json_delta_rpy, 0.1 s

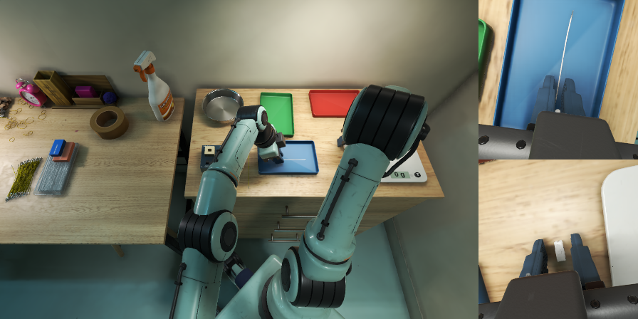R 68 -619 16, 24 -24 -94, -71 -70 0, 32. L 190 -410 21, -30 -31 -90, -72 69 0, 12. Camera 4 -45 714, 34 -34 -88, -71 -71 0

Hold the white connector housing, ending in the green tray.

{"right": {"grip": 0.31}}
